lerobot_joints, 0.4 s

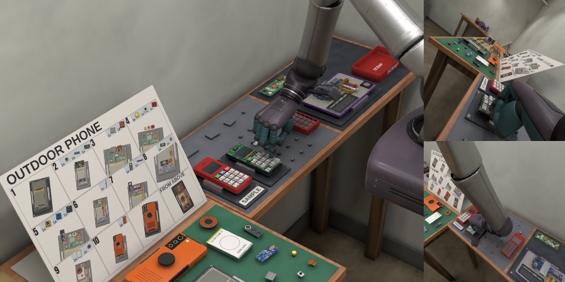R joints 7 58 -12 103 -109 -68 19, 443 42 47, 1 28 -96, 5 96 28, 0, tips 21 44 80, 17 47 124, 6 43 75, -10 40 66, -22 39 60. Torso joints 759. Base. Camera -335 1189 1071, 52 -62 -58, -78 -63 -2
{"j1.pos": 7.5, "j2.pos": 57.7, "j3.pos": -12.4, "j4.pos": 103.4, "j5.pos": -108.9, "j6.pos": -68.4, "j7.pos": 18.5, "grip.pos": 0, "thumb_x.pos": 21.3, "thumb_y.pos": 43.9, "thumb_z.pos": 80.4, "index_x.pos": 17.4, "index_y.pos": 46.6, "index_z.pos": 124.1, "middle_x.pos": 5.7, "middle_y.pos": 43.3, "middle_z.pos": 74.5, "ring_x.pos": -10.4, "ring_y.pos": 40.5, "ring_z.pos": 66.0, "little_x.pos": -22.5, "little_y.pos": 38.7, "little_z.pos": 59.8, "t1.pos": 758.5, "forward.pos": 0.0, "left.pos": 0.0, "turn_left.pos": 0.0}

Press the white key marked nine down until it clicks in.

{"j1.pos": 7.4, "j2.pos": 59.9, "j3.pos": -11.9, "j4.pos": 102.9, "j5.pos": -108.0, "j6.pos": -66.5, "j7.pos": 17.1, "grip.pos": 0, "thumb_x.pos": 21.4, "thumb_y.pos": 43.8, "thumb_z.pos": 81.0, "index_x.pos": 16.4, "index_y.pos": 49.5, "index_z.pos": 125.0, "middle_x.pos": 5.7, "middle_y.pos": 43.3, "middle_z.pos": 74.4, "ring_x.pos": -10.4, "ring_y.pos": 40.5, "ring_z.pos": 66.7, "little_x.pos": -22.6, "little_y.pos": 38.9, "little_z.pos": 59.9, "t1.pos": 756.8, "forward.pos": 0.1, "left.pos": 0.1, "turn_left.pos": 0.0}
